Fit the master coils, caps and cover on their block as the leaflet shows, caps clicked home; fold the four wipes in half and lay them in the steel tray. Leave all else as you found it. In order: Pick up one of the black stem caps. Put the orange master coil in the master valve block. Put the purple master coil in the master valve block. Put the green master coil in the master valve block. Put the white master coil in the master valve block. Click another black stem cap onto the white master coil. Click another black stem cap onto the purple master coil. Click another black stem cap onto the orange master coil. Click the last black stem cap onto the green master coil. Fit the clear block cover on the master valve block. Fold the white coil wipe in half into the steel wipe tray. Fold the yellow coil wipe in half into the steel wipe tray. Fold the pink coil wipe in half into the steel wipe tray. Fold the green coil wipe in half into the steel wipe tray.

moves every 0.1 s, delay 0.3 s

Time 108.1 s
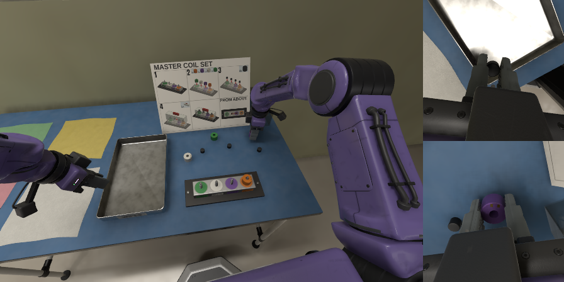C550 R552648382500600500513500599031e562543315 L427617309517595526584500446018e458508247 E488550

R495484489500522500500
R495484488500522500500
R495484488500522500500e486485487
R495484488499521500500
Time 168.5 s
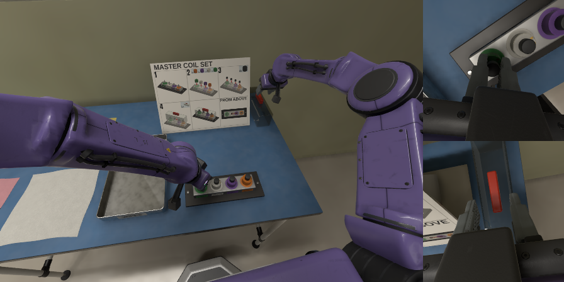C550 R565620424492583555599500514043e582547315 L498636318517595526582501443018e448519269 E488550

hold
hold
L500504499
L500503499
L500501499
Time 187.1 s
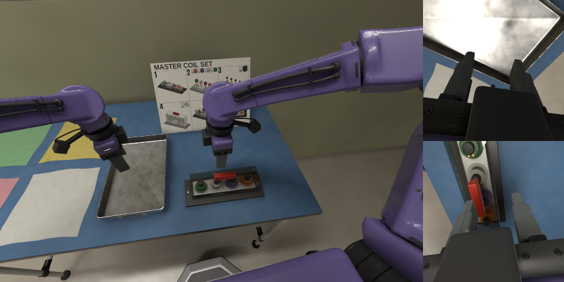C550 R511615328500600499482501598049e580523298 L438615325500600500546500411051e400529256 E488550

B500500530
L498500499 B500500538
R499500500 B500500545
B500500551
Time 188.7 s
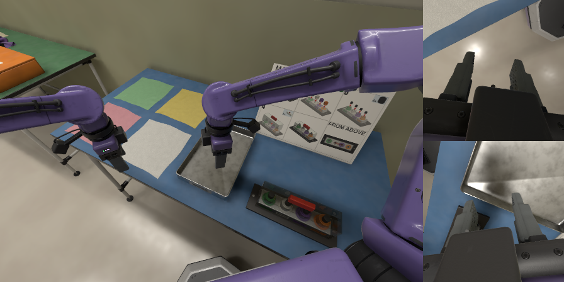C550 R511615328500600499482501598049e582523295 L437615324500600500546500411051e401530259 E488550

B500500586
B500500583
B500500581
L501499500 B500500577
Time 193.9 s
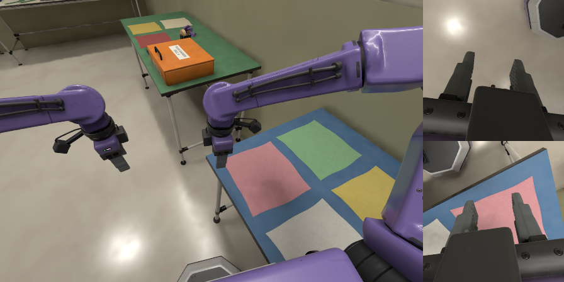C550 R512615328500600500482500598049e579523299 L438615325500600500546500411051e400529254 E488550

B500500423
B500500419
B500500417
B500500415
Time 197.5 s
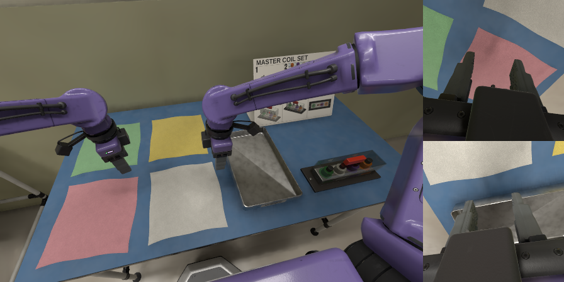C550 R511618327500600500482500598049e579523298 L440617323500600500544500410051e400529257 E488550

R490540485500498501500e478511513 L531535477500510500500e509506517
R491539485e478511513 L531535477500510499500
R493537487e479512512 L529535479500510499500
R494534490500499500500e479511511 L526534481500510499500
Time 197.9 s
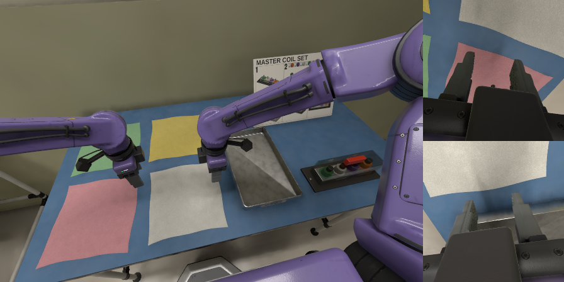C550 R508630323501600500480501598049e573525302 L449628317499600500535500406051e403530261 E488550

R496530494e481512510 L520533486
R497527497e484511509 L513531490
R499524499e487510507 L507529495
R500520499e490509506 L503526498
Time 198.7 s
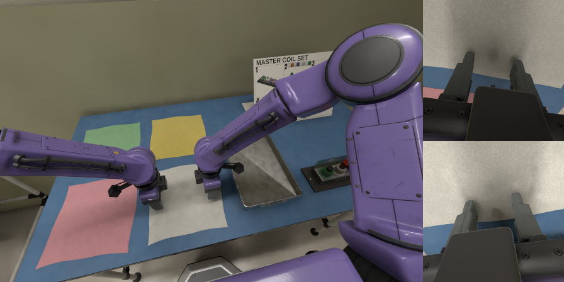C550 R505650318500600499478501598049e560532308 L461649308500600499522499402051e410536273 E488550

hold
L500502500500500500497
R500502500500500500500 L500502500500500500496
hold
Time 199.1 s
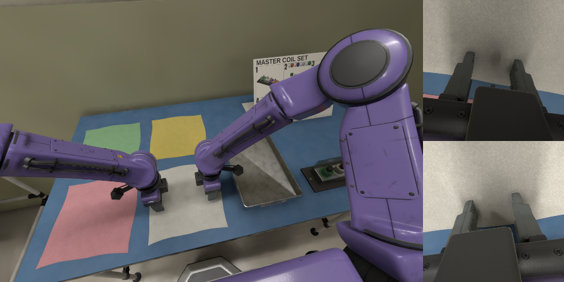C550 R505653318500600500478500598049e559534310 L461653308500600500522500402051e411538276 E488550

hold
L500502500500500500503
hold
hold
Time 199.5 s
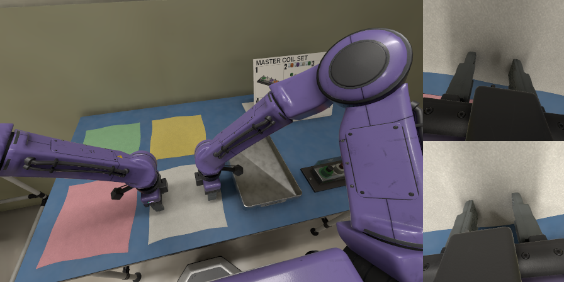C550 R505653318500600500478500598049e558534310 L461653308500600500522500402047e412538276 E488550

R500502500500500500493 L500502500500500500492
hold
hold
hold
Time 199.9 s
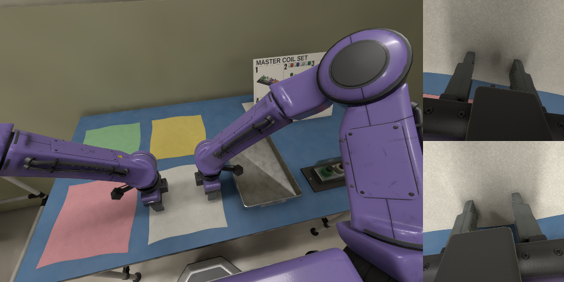C550 R505653318500600500478500598048e559534310 L461653308500600500522500402048e412538276 E488550

R500502501500500500494 L500502501500500500494
hold
R500502501500500500493 L499502501500500500493
hold
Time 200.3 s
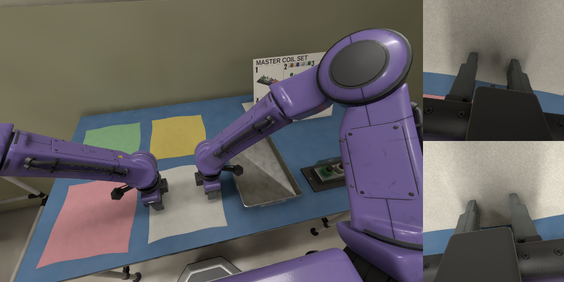C550 R505653318500600500478500598037e558534310 L461653308500600500522500402037e412538276 E488550

R500502501500500500494 L499502501500500500494
hold
R500502501500500500493 L500502500500500500493
hold
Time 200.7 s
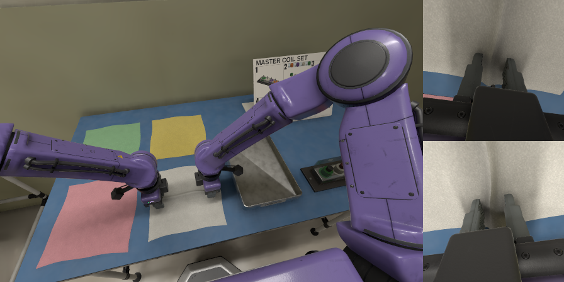C550 R505653318500600500478500598025e558534310 L461653308500600500522500402025e412538276 E488550

R500502501500500500494 L499502501500500500494
hold
R500502501500500500495 L499502501500500500495
hold
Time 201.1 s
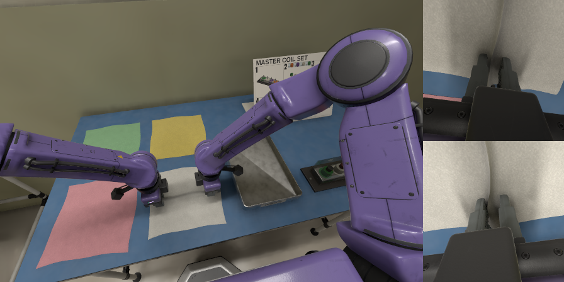C550 R505653318500600500478500598013e558534310 L461653308500600500522500402013e412538276 E488550

L500502500500500500495
hold
hold
hold
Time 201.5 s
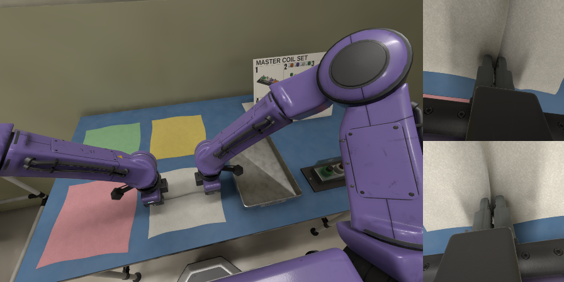C550 R505653318500600500478500598008e558534310 L461653308500600500522500402002e412538276 E488550

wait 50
R500500500 L500500500
R500497500 L500498500
R500493500 L500494500
R500489501500500500495 L500489500
R501487500 L500486500
R501486499 L500485500
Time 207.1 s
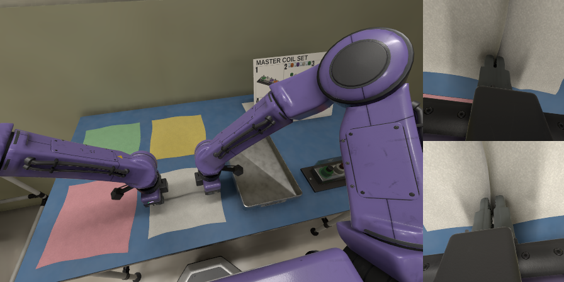C550 R505652318500600500478500598007e559534309 L461652308500600500522500402002e412538276 E488550

R500486499 L500486500
R500486500 L500486500
R500486500 L500487500
R500487500 L500487500
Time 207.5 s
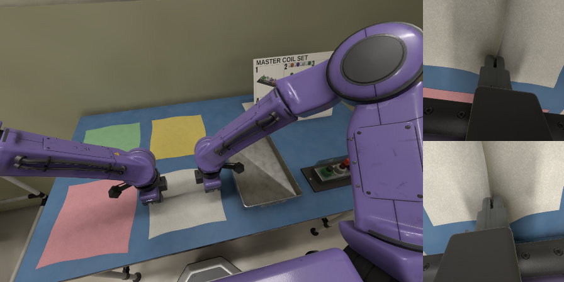C550 R505649318500600500478500598002e561532308 L461648308500600500522500402002e411536274 E488550

R500488500 L500489500
R500492500 L500491500
R500495500
hold
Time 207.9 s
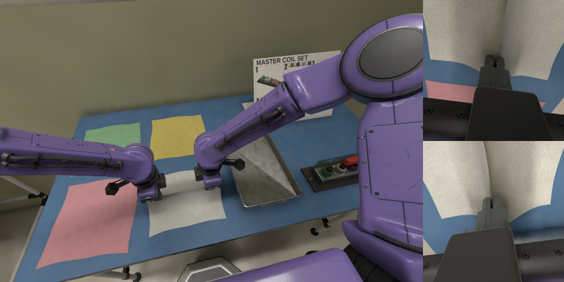C550 R505644318500600500478500598002e563529306 L461644308500600500522500402002e410533271 E488550

hold
hold
R500496500 L500495500
R500491501 L500490500e494499495
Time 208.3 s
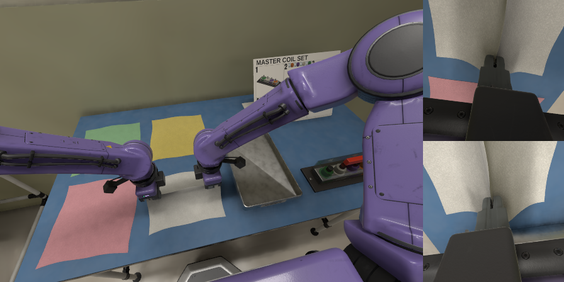C550 R505642318500600500478500598002e564528305 L461642308500600500522500402002e410532270 E488550

R500484501 L500482500
R500479500e512494495 L500477500
R500476500 L500473500
R500474501 L500471501
R500474501 L500471501
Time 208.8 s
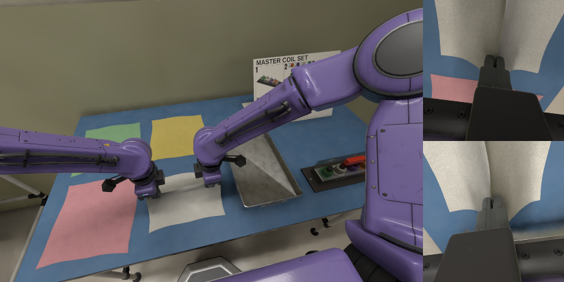C550 R505639318500600500478500598002e565527304 L461639308500600500522500402002e408532268 E488550

R500474501 L499471501
R500474501 L499472502
R500474501 L498473504499501500500
R499475502500502500500 L496475511499504500500
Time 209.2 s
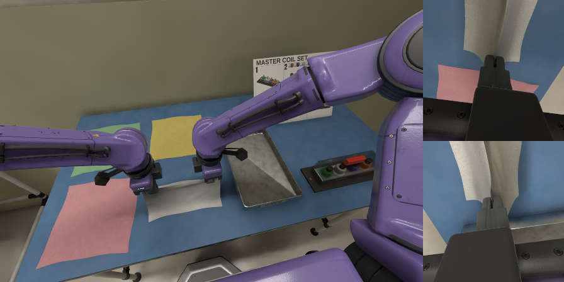C550 R505631318500600500478500598002e569525302 L461630309500600500522500402002e407529263 E488550

R497476504500505500500 L493478518500508500500
R494477507500510500500 L490481525500512500500e494508503
R490478509500515499500 L488483529500514500500e494511507
R487479511500518499500 L488485531500515500500e496511509
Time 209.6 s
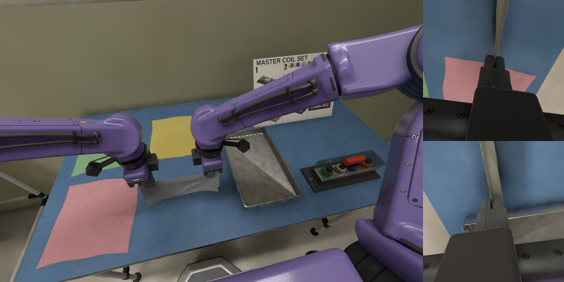C550 R505622319500600500478500598002e573522299 L460621310500600500521500402002e406526259 E488550

R486480511500520500500 L488485532500515500500e499510511
R486483510500520500500 L489487532501515500500e501510512
R486488508500520501500 L490488533501516500500e502510513
R486493506500520500500 L491492534501517501500e503512516
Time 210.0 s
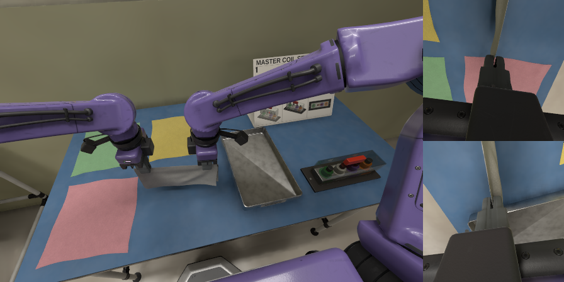C550 R502615321500600500493500600002e571519296 L457614319500600499506499400002e404529261 E488550

R485496505500520500500 L491495535501519500500
R484498504500520500500 L491497536500521500500
R484499503500519500500 L492499536500522500500
R483499504500519501500 L493499536501522500500
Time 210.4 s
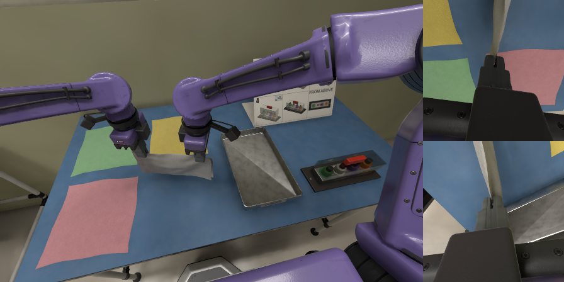C550 R497610324500600500516500599002e566518294 L453610330500600500487500401002e404532265 E488550

R483499504500519501500 L495499535501521500500
R485499503500516501500 L496499529501518500500
R489500502500513500500 L497499522501514500500
R493500501 L498500513
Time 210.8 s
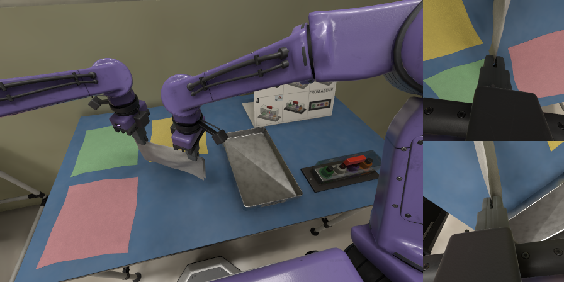C550 R492609326500600500538500593002e559517292 L451609342500600499464499407002e407538272 E488550

R497500501500504500500 L499500506501504500500
hold
hold
hold
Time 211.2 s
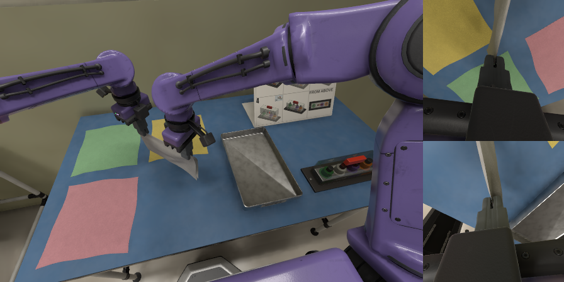C550 R488609326500600500552500585002e554517290 L449609350500600500448500415002e410542277 E488550

hold
hold
hold
hold
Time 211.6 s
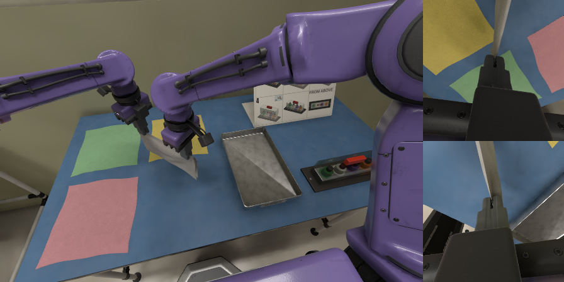C550 R487609327500600500553500585002e553517291 L449609350500600500447500415002e410542277 E488550

B500500499
B501500493
B502500482
B504500470
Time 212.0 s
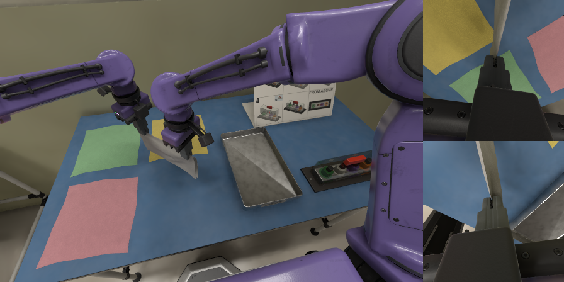C550 R487609327500600500553500585002e553517291 L449609350500600500447500415002e410542277 E488550

R502500500 L502500501 B505500458
B506500448
R502500500 L502500501 B507500439
R502499500 L502499500 B508499432
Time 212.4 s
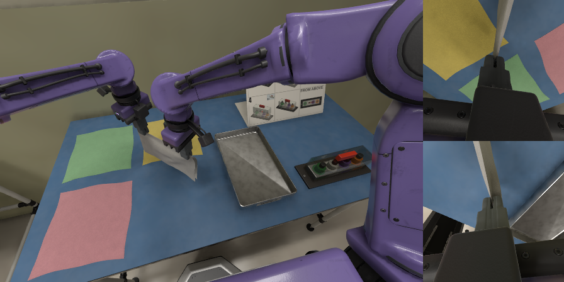C550 R487609327500600500553500585002e553517291 L449609351501600500447501415002e409542276 E488550

B509499426
B510499421
L501500501 B510499419
R501500500 B510499418
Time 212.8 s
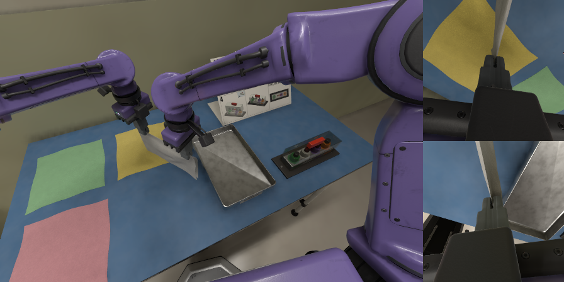C550 R488609327500600500553500585002e552517291 L450609351500600500447500415002e409542274 E488550

B510499420
B510499423
B509499429
B508499435
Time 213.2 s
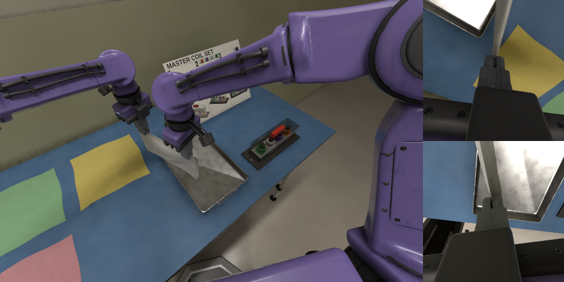C550 R488609327500600500553500585002e552517291 L450609351500600500447500415002e409542274 E488550

B507500443
L499499499 B506500453
R499500499 B504500463
B503500474
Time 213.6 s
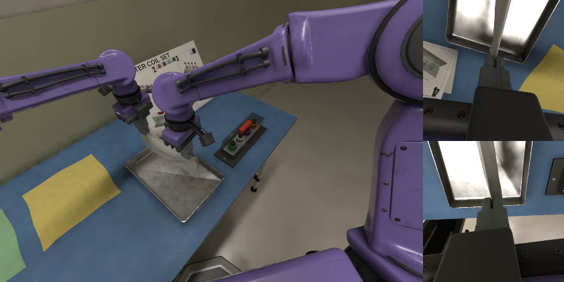C550 R488609327500600500553500585002e552517291 L450609351500600500447500415002e409542275 E488550

L498500499 B501500487
R498500499e501502502 L498500498
Re501502502
R499499499
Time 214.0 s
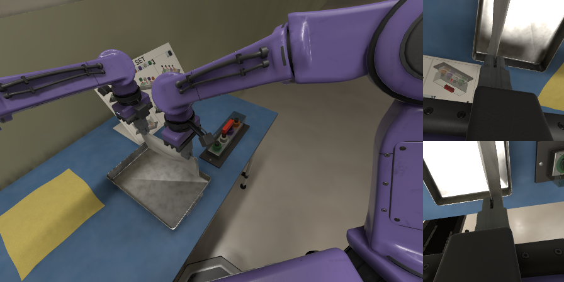C550 R488609327500600500553500585002e553517291 L449609351500600500447500415002e410542277 E488550

hold
hold
hold
hold
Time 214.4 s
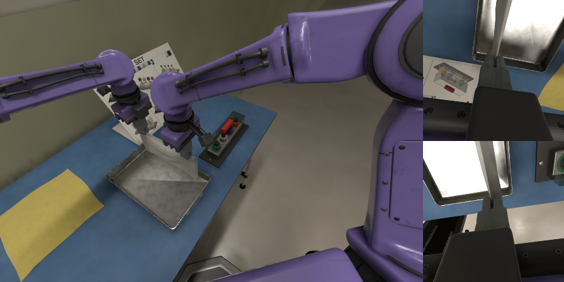C550 R487609327500600500553500585002e554517291 L449609350500600500447500415002e410542277 E488550

hold
hold
hold
hold
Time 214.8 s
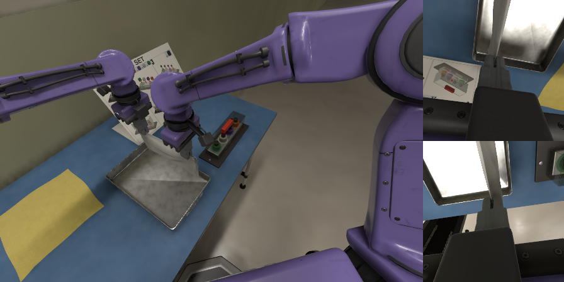C550 R487609327500600500553500585002e554517291 L449609350500600500447500415002e410542277 E488550

hold
hold
hold
hold
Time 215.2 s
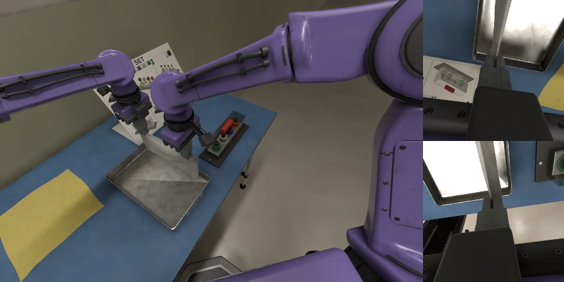C550 R487609327500600500553500585002e554517291 L449609350500600500447500415002e410542277 E488550

hold
hold
hold
Re508505510
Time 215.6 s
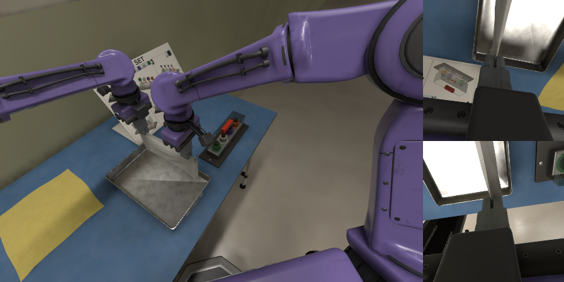C550 R487609327500600500553500585002e554517291 L449609350500600500447500415002e410542277 E488550

Re518514522
Re526523533
Re528531537
Re527536538
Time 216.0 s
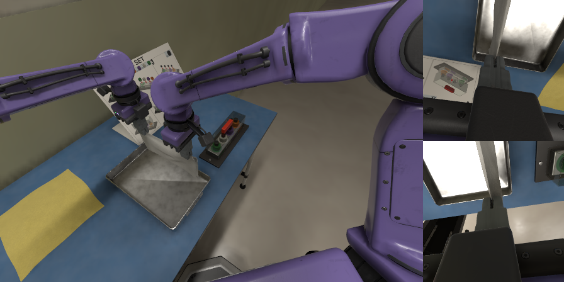C550 R488609327500600500553500585002e555517292 L449609350500600500447500415002e410542277 E488550

Re524540537
Re521543534
Re518547532
Re514549529
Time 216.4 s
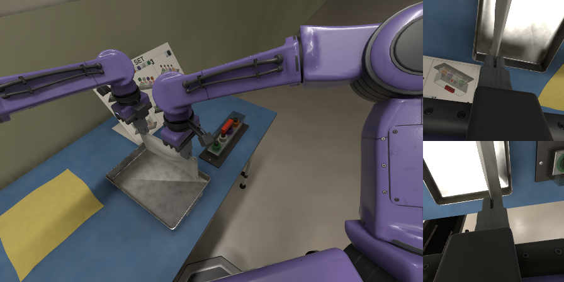C550 R487609326500600500553500585002e563526303 L449609350500600500447500415002e410542277 E488550

Re511552526
Re507551522
R500503502e504541515 L500503501
R500507503e501527509 L500506503
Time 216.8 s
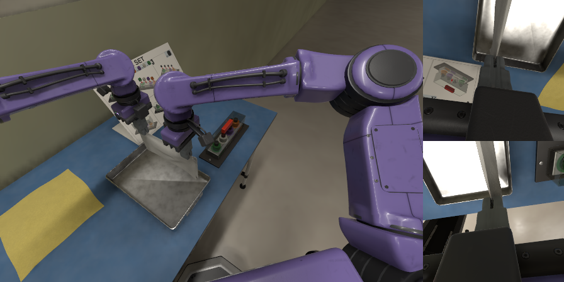C550 R487609326500600500553500585002e569541314 L449609350500600500447500415002e410542277 E488550

R499513505e499517505 L500513506
R499519508500501500500e499515504 L500519509500501500500
R498523508e498514504 L499523509
R498525507501501500500e496515504 L498524508
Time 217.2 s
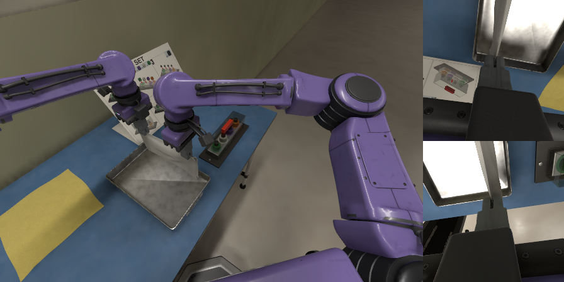C550 R487610327500600500553500585002e571555320 L449610351500600500447500415002e410542277 E488550

R497523502502500499500 L497523503502500499500
R495521497504500498500 L495521498504500498500
R493518492505500497500 L493518492505500497500
R492516489506500496500 L492516489506500496500
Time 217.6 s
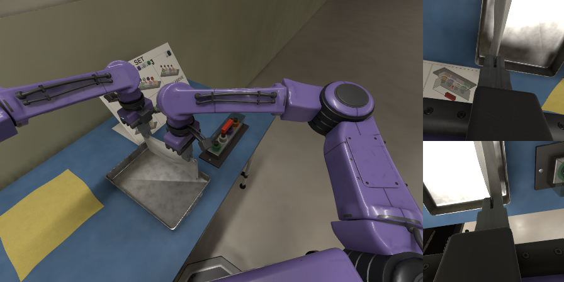C550 R487618330500600500554500584002e570560321 L449618354500600500446500416002e411546280 E488550

R491515487507500496500 L491514486507500496500
R491514485507500495500 L491514486507500495500
R491514485507500495500 L491513485507500495500
R491513484507500495500e477498498 L490514485507501495500
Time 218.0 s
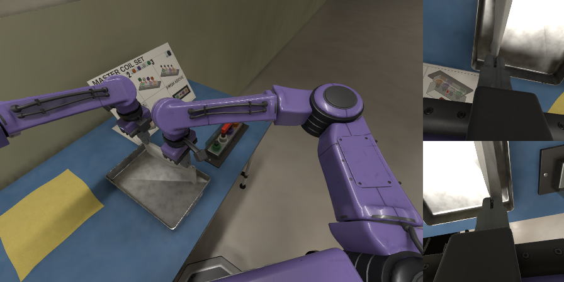C550 R485624327504600506554493584002e567562322 L447624352504600506446507416002e406548278 E488550

R490514485508500496500e477500498 L490514485507501495500
R490514485507500496500 L491514485507500495500
R491515485507500496500 L491514485507500495500
R491515485506500496500 L491515485507500496500
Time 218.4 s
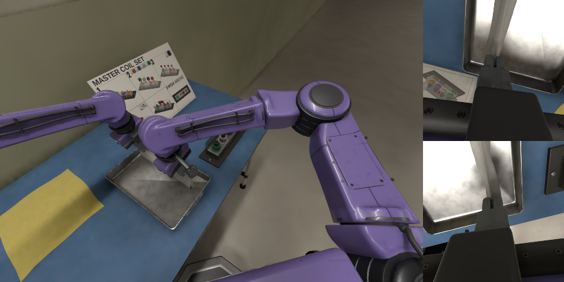C550 R482628323509599514553483583002e560560321 L444628347509599514447517417002e398549272 E488550

R491515486506500496500 L491516485506500496500
R491515486506500496500 L491516486506500496500e481513479
R491516486506500496500 L491515486506500496500e482515479
R491516486506500496500 L491516486506500496500e483515479
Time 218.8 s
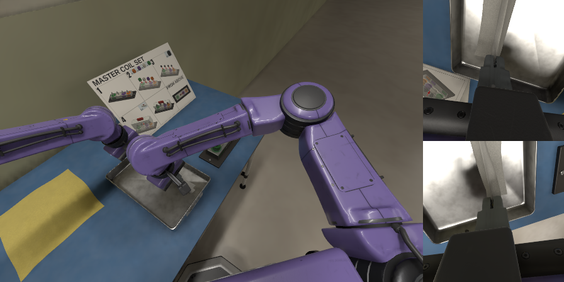C550 R478634318514597522552474581002e552560320 L441634342514597522448526419002e390552264 E488550

R492515487505500497500 L491515486505500497500e485514480
R492515487505500497500 L492515487505500497500
R492514487504500498500 L493515488504500497500
R493514488504500498500 L493514488504500497500
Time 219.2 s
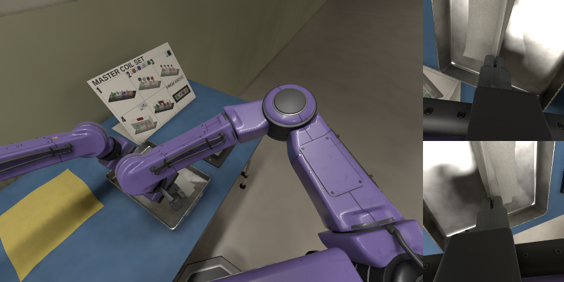C550 R476639313519594528551466579002e543560318 L438639337519594528449534421002e384556257 E488550

R493513488504500498500e481507493 L492514489504500498500
R493514489504500498500 L493513489503500498500
R493513489 L493513489502500499500
R494512490501500499500 L494512489
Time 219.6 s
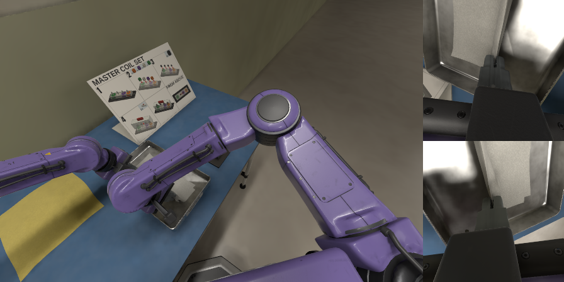C550 R473643309521592533550461577002e536561315 L435643333522592533450539423002e380560251 E488550

R495510491 L495510491
R496508493 L496508494
L497505496
R499502498
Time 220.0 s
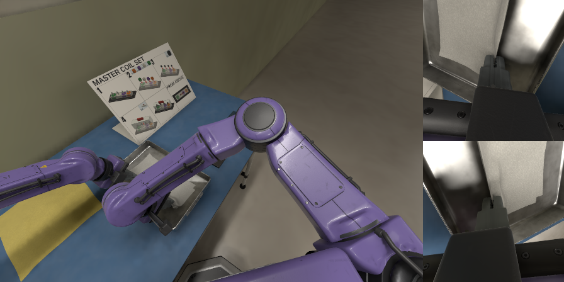C550 R471648305523591535549458576002e530563313 L433648329523591535451542424002e378563247 E488550

hold
hold
R500500499500500500516 L500499500500500500516
hold
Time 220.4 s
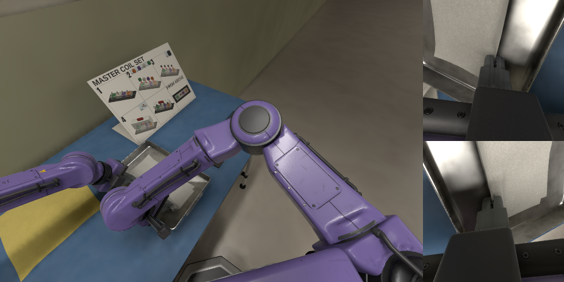C550 R470649304523591535549458576002e528564312 L432650328523591535451542424002e377565245 E488550

R500500500
hold
L501500500
hold
hold
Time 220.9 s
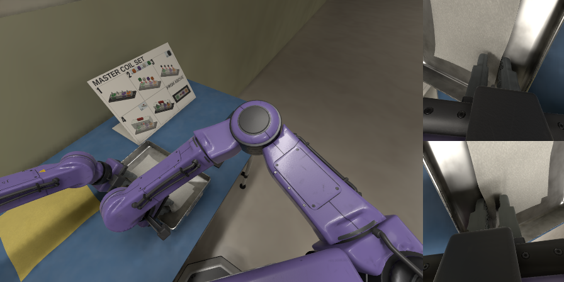C550 R470650304523591536549458576018e528564312 L432649328523591535451542424018e377565245 E488550

hold
R500498499 L499498499
R499496498 L499495498
R498492497 L498491497
R497489495 L497489496
R497486495e499494498 L497487495
R497485496499500500504 L497485495500500500505
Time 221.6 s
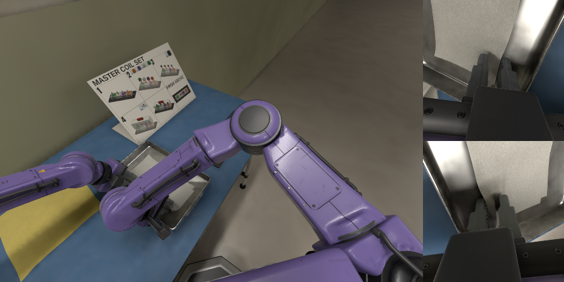C550 R470649304523591535549458576018e528564312 L432649328523591535451542424018e377564245 E488550

R497483498497499502500 L497484495497499501500
R498483500494498504508 L496483496494497503508
R498481501490496506500 L495481497489496506500
R499480503487495508508e530504516 L495480498486495508508
